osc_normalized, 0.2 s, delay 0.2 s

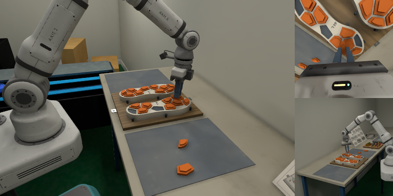R 557 -188 79, -7 1 -100, 91 41 -6, 15. Base. Camera 27 -656 456, 54 68 -50, 79 -61 2

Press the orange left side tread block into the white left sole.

[0.057, 0.045, -0.060, 0.005, 0.014, 0.112, 0.80, 0.000, 0.000, 0.000]
